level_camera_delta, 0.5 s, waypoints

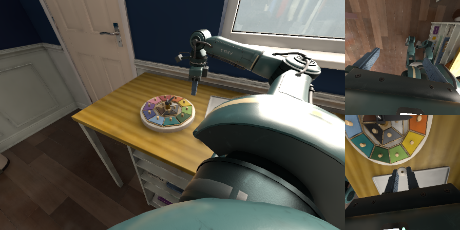R 100 308 538, 0 100 0, 27 0 96, 21. L -386 21 -179, 0 100 0, 61 0 79, 110. Base. Head -52 40. Camera 444, 0 64 77, 100 0 0

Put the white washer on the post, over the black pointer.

R382519508500500500479 L500500500 B500500500
